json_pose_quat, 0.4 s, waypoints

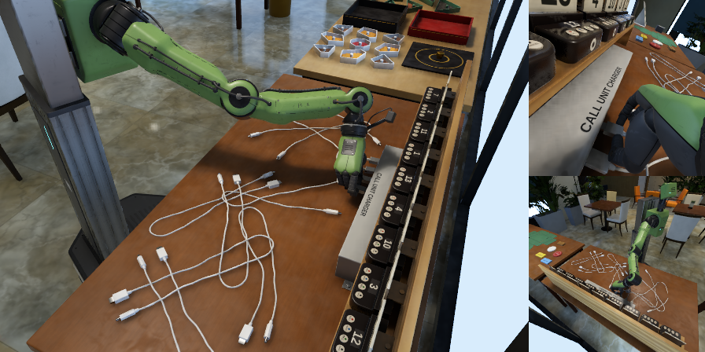R 356 -738 826, 10 -21 -97, -91 -41 0, 6, tips 15 33 106, 19 61 108, 6 46 62, -10 43 56. Base. Camera -316 -1184 1536, 48 58 -65, 77 -63 1
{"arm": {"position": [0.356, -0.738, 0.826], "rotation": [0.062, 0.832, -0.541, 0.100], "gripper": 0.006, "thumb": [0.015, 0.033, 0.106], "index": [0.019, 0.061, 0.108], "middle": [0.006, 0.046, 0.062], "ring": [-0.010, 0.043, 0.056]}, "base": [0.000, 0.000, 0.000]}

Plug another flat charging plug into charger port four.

{"arm": {"position": [0.360, -0.741, 0.826], "rotation": [0.058, 0.834, -0.538, 0.109], "gripper": 0.000, "thumb": [0.020, 0.050, 0.097], "index": [0.022, 0.043, 0.096]}}
